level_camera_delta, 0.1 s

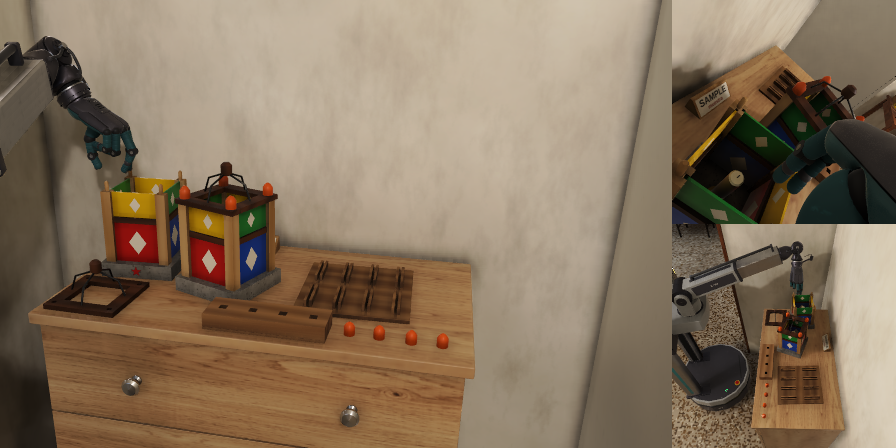R -445 315 1247, -2 100 1, 99 3 -15, 45, tips 15 18 122, 24 78 123, 6 78 122, -9 31 78, -18 32 69. Base. Camera 1492, 1 33 95, 100 -3 0

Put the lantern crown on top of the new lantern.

R495516449499501499501t500500500i500500500m500500500r500500499l500500500
